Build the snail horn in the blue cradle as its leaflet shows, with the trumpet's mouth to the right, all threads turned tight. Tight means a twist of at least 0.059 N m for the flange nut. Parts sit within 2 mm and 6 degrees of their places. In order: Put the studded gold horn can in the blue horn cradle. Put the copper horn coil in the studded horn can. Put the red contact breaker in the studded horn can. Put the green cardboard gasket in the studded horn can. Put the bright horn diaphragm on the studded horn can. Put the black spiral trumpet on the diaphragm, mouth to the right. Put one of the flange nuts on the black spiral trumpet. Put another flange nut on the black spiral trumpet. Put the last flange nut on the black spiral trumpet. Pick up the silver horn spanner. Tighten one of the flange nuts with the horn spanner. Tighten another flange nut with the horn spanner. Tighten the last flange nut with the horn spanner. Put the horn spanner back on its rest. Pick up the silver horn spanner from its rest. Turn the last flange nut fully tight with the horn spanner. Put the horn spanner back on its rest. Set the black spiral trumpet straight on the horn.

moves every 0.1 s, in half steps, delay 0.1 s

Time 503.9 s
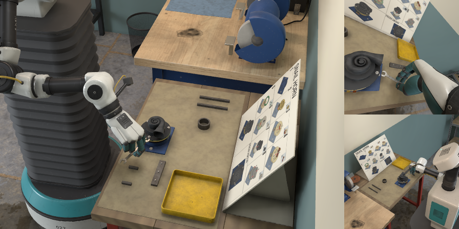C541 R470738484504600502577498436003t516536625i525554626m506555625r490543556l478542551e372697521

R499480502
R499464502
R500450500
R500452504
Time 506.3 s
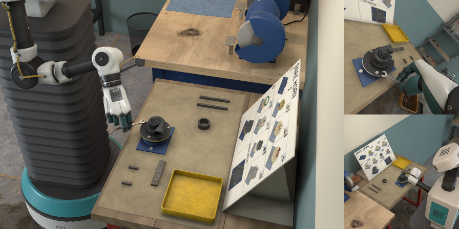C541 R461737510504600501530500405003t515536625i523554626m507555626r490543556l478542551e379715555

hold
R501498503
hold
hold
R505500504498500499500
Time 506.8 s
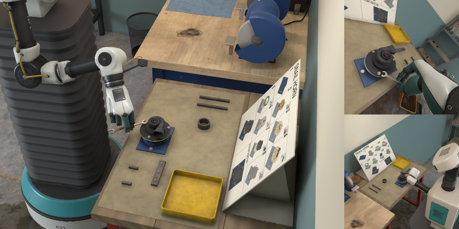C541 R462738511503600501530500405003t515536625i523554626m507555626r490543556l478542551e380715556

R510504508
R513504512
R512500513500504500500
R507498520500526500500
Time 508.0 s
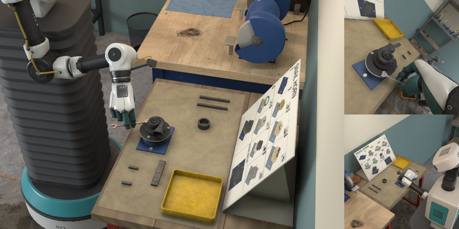C541 R464739515503600500508500400003t515537625i524554626m507556626r490543556l478542551e389716566

R498498510500510500500
R499496508
hold
hold
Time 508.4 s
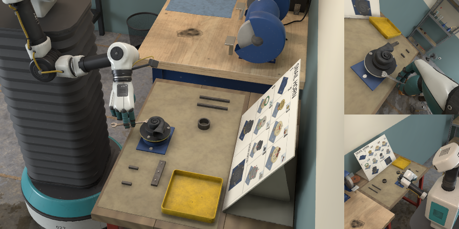C541 R464739516503600499501499400003t515537625i524554626m506556625r490543556l478542551e390716567

hold
R499498508500510500500
R499498513500520500500
R500498517500526500500
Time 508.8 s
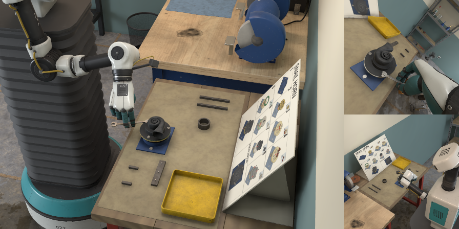C541 R464739517503600499496499400003t515537625i524554626m506556625r490543556l478542551e392716568

R500496517500526500500
R499496513
R501496509502508501500
R500498504
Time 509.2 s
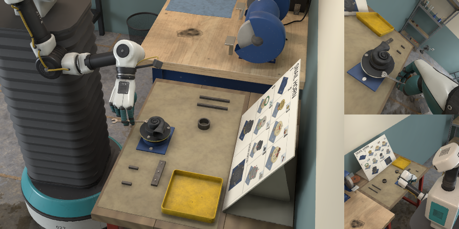C541 R464739519503600499484499401003t515537624i524554626m506556625r490543556l478542551e394715571

hold
hold
R500496496500484500500
R500496489500472500500
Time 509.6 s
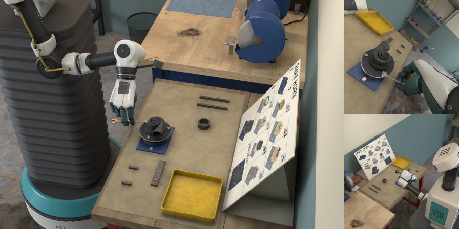C541 R464739519502600500486500401003t515537624i524554626m506556625r490543556l478542551e394715570

R498496488498474499500t503511496
R496496494
R492498499
R488498497
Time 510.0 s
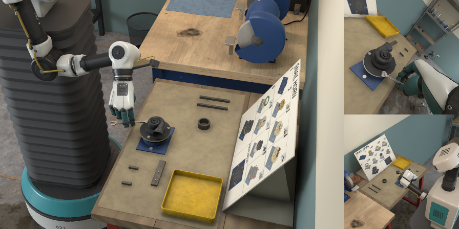C541 R463739517503600499497499400003t515536624i524554626m506555625r490543556l478542551e391716568

R486494497
R484492498
R484492498
R484492498m500495498
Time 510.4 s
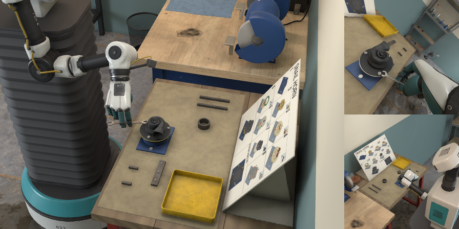C541 R461738516503600499497499400003t515536624i524554625m506555625r490543556l478542551e389716567

R490492498
hold
hold
R499498502
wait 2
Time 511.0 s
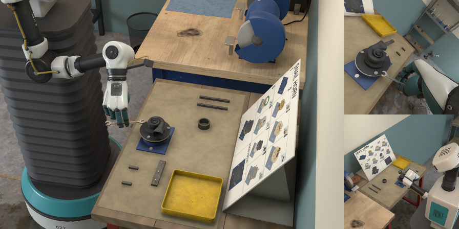C541 R459738516503600499497499400003t515536624i524554625m507555625r490543556l478542551e387716566

R499480502
R499462502
R501446503
R500448500502496501500
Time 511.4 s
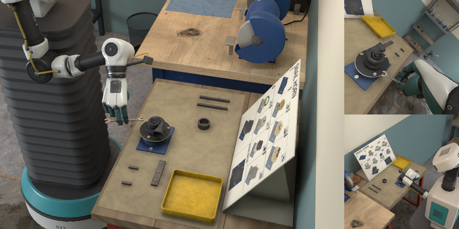C541 R459733516503600499497499400003t515536624i524554625m507555625r490543556l478542551e388716565

R504456484499484502500
R506470464499470502500
R510488444499456502500
R510500433500448500500
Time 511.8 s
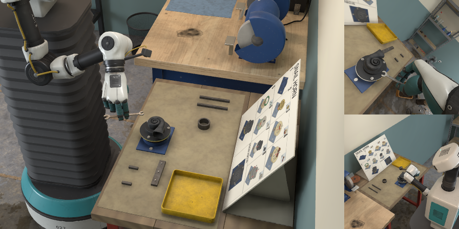C541 R460727510502600500514499401003t515536624i524554625m507555625r490543556l478542551e386714555

R510510428500442500500
R511516429500440500500
R513524430500440500500
R513530430500440500500
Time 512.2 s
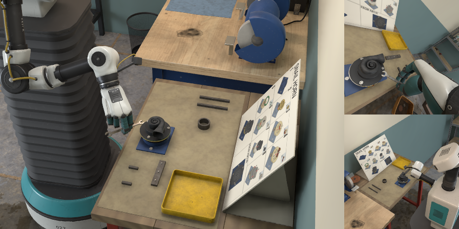C541 R462730497501600500545500411003t515536624i524554625m507555625r490543556l478542551e376708537

R513532430500440500500
R511532429500440500500
R512534427500442500500
R513534425500442500500
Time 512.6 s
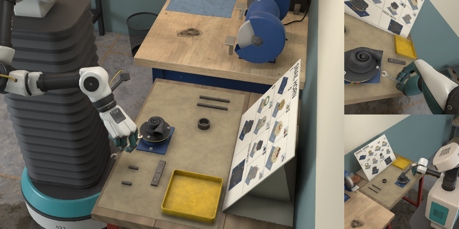C541 R464737482499600501579501439003t515536624i524554625m507555625r490543556l478542551e367692517

R512534427499442497500
R511530431499446497500
R509520452499462497500
hold
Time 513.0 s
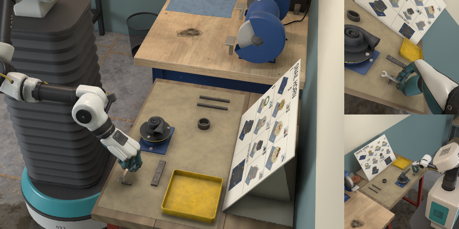C541 R467743469499600501595501468003t515536624i524554625m507555625r490543556l478542551e372687512

R501500498
hold
hold
hold
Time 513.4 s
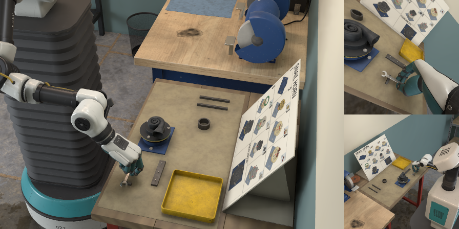C541 R467744469500600501595500470003t515536624i524554625m507555625r490543556l478542551e373687512

R500506504498500499500
R500514506498502499500
R500518506
R500514504
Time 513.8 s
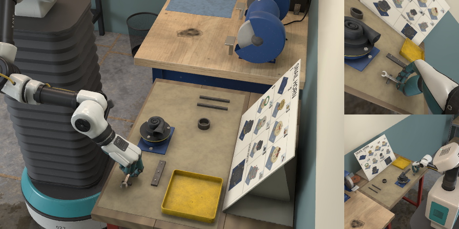C541 R467746469500600500595500470003t515536624i524554625m507555625r490543556l478542551e373688513

hold
hold
Ri499494498m499494497
hold
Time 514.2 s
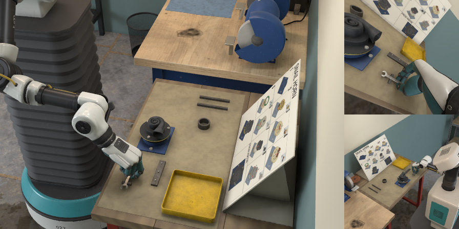C541 R467747469500600500595500469003t515536624i524554626m507555625r490543556l478542551e373689514

hold
hold
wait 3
Rt501506499i499497499m500497499
R499496502t499500500i500499500m500499500
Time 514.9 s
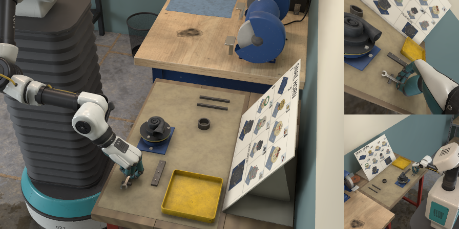C541 R467747469500600500595500469003t516536624i525554626m506555625r490543556l478542551e373689514

Rt500498500i500502500m500502500
Rt500496500i500504500m500504500
Rt500492499i500511499m500510499r500499502l500499501
Ri499511500m500508500r501497503l501498505
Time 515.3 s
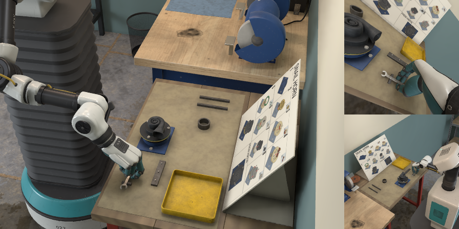C541 R467747469500600500595500469010t515533625i525557626m506558625r490543556l478542551e373689514

Rt500497500i499507500r500499505l500499503
Ri499502500r500499503l501499505
R499492504r500501505l501499504
R499484504
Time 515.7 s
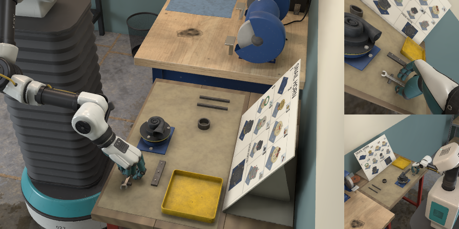C541 R467747469500600500595500469022t515528625i524566625m506565625r490541562l478540557e373689514

R499472502
R499464502r500500502l500500501
R499458502l500500501
R499456504r500499501
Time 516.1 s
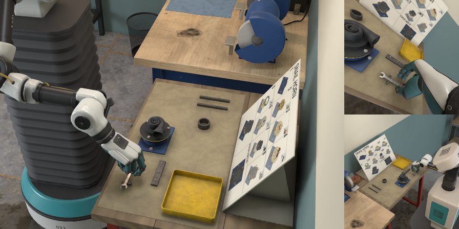C541 R467743469500600500595500469022t515528625i524566625m506565625r490541565l479539559e372687512

R501462503r500499501
R501476503
hold
hold
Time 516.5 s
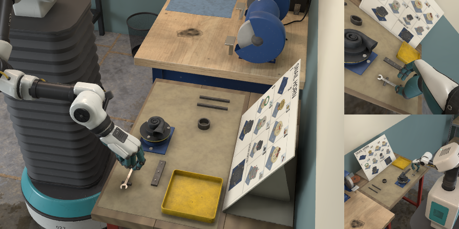C541 R467737469500600500595500469022t515528625i524566625m506565625r490540566l479539559e370683509

hold
Rt500499500i500502501
Rt499490502i499512503m499492494
Rt499476502i497526502m499481477
Rt500466499i496533498m499480462
Rt501470496i493526495m502489464
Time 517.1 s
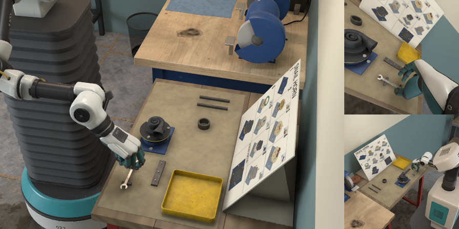C541 R467737469500600500595500469034t514518627i523579628m504555616r490540566l479539559e370683509

Ri494514496m501499476
Rt500492498m500500488
Rm500499494
Rm500499497
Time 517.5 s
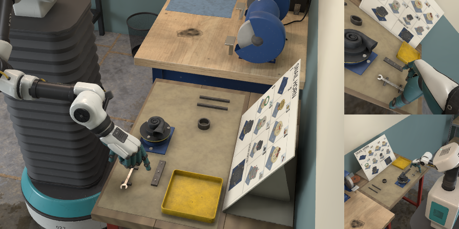C541 R467737469500600500595500469072t515488623i515606624m506544576r490540566l479539559e370683509

Rt500505501i500496501
R510482528500484500500t500512502i500490502
R527462562500460500500t500508501
R541444592500442500500t500506500i500493500
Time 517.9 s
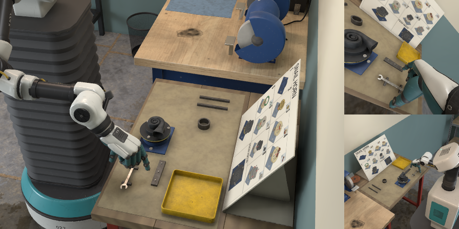C541 R467737470500600500596500471064t515493624i515601625m506543574r490540566l479539559e370683509

R547440603500436500500t500501500i500499500
R547452607500434500500t500513501i500488501m500500498r500500499l500500499
R548464610500432500500t500504500i500496500m500500499r500500501l501500500
R548482610500432500500t500512500i500487500m500500498r500500498l500500499
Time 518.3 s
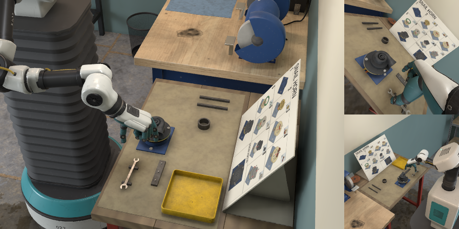C541 R475727488500600500599500511052t515501625i515592626m506543574r490540566l478539559e376683509

R550492611500430500500t500495499i500506499m500500501r500500501l500500501
R537498584502448501500
R520498547502472501500
hold
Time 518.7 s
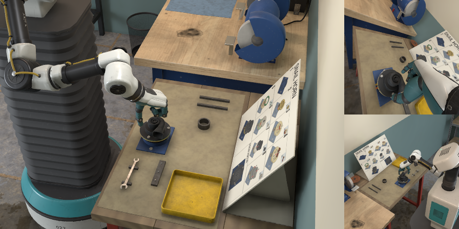C541 R484726508500600500586500551049t515503625i515591626m506543574r490540566l478539560e391693519

R497496501
hold
hold
R500512504498502499500
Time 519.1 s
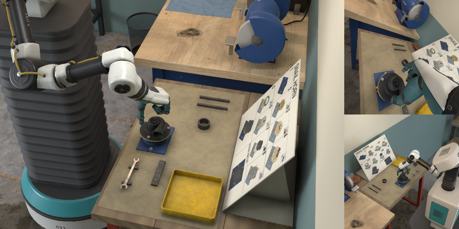C541 R484726509500600500584500554052t515501624i515593625m506543574r490540566l478539560e392693520

R500530504498504499500
R499542504
R497540501
R499534502
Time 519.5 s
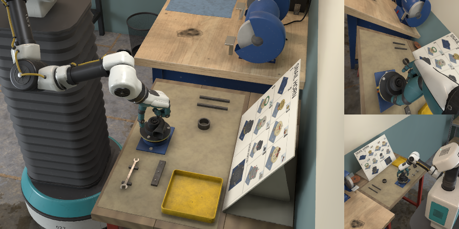C541 R485730509500600500585500552052t515501624i515593625m506543574r490540566l478539560e392695522

R499526502
R499514502
hold
hold
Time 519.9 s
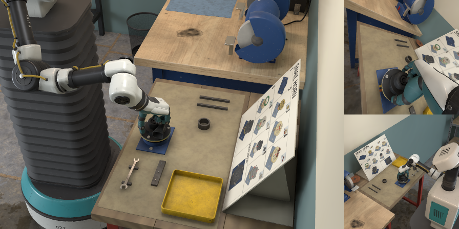C541 R484736509500600500585500552052t515501624i515593625m506543574r490540566l478539560e392697524

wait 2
Rt500506500i500494500
hold
Rt500506500i500494500
Rt500505500i500494500
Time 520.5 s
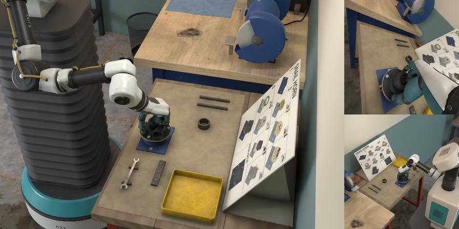C541 R484736509500600500585500552045t515506624i515588625m506543574r490540566l478539560e392697524

Rt500505500i500494500
Rt500500501i500494500
Rt500503500i500497500
Rt500508500i500493500m500500498r500500498l501500498
Rt501513499i501489499m500500497r500500497l501500497
Ri501488499m500500497r500500497
Rt501513499i501488499m500500497r500500497l501500497
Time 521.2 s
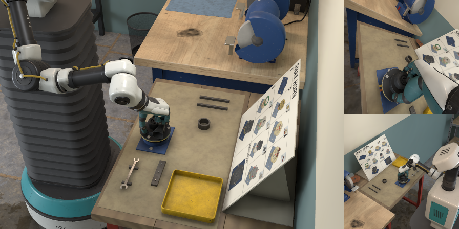C541 R484736509500600500585500552040t515508624i515583625m506543572r490540565l479539558e392697524

R499494502m500500497r500500497
R499492502500498500500m500500497r500500497l500500498
R500492504500496500500m500500497r500500497l500500498
R500494504501492498500
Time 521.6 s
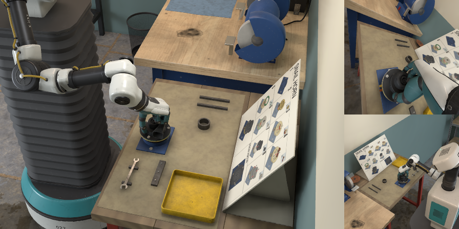C541 R484736509500600500585500553039t515509624i515583625m506543568r490540561l479539555e392697524

R500494504501492498500m500500497r500501497l500501498
R499494502498492499500
hold
Rm500501498r499501498l500501498
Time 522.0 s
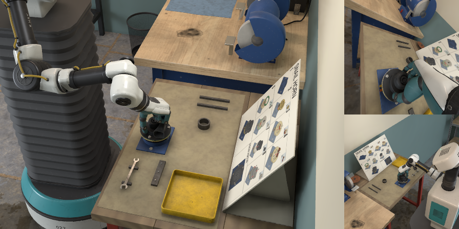C541 R485736509501600499582500557039t515509624i515583625m506543565r491541558l479540553e393696524

hold
hold
R500494504m500501499r500502499l500501500
R500496506
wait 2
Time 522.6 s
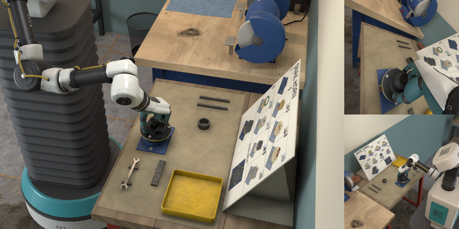C541 R485736509501600499582500557040t515509624i515583625m506545563r490543556l478542551e393696524

R499496504
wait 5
R499496504
hold
hold
R499496504500498500500
R497496503500496500500
hold
hold
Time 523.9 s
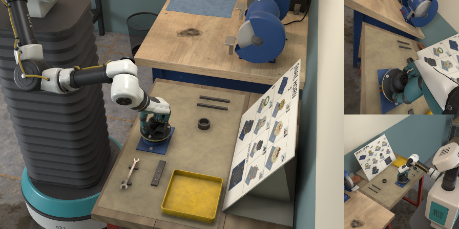C541 R485736510501600499581500558040t515509624i515583625m506545563r490543556l478542551e394696524

hold
Rt500506500i500494500
Rt500501500i500499500
Rt500498500i500502500
Rt500496500i500504500
Rt500491500i500510500m500499503r500499502l500499501
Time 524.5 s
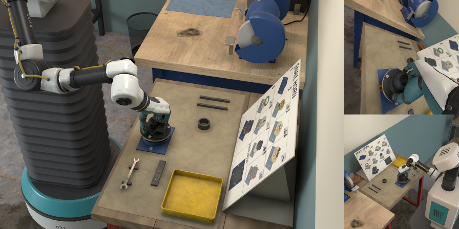C541 R485736510501600500581500559044t514506624i515586625m506545563r490543556l478542551e393696524

Rm500499506r500496503l501498505
Rt501496500i501505500r500499505l500499503
Rm500500506r500499503l501499505
R499488502m500500505r500500506l501499504
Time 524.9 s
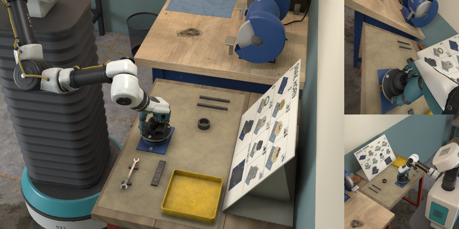C541 R484736510501600499581500559055t515499624i515594625m506544568r490541560l478540555e393696524

R499472502t500501500i500499500m500499505
R499456502r500500504l500500502
R499450502r500500502l500500501
R499450502
